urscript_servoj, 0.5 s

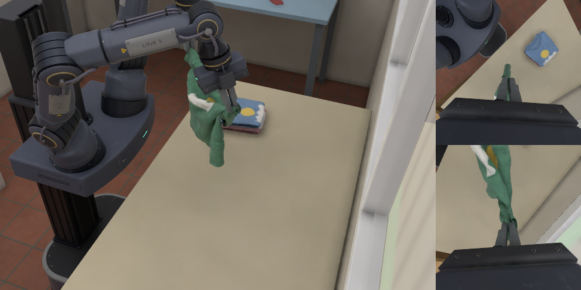R joints 0 27 35 66 -34 86 79, 536 -130 353, 26 11 -96, 72 64 26, 4. L joints -30 7 11 89 -17 97 -7, 333 93 355, 0 0 -100, 74 67 0, 4. Torso joints 489. Base. Camera 802 -975 996, -25 71 -65, 94 35 2
servoj([0.0015, 0.4654, 0.6173, 1.1536, -0.6000, 1.4993, 1.3704]) # right
rq_move(245) # right
servoj([-0.5225, 0.1280, 0.1956, 1.5587, -0.2929, 1.6893, -0.1190]) # left
rq_move(245) # left
set_torso([0.489])
set_base([0.000, 0.000, 0.0000])

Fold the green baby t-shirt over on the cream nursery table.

servoj([-0.1164, 0.5914, 0.6408, 1.0572, -0.7017, 1.3982, 1.1842]) # right
rq_move(240) # right
servoj([-0.5518, 0.0823, 0.1913, 1.6005, -0.2783, 1.6998, 0.2189]) # left
rq_move(240) # left
set_base([0.000, 0.000, -0.0001])
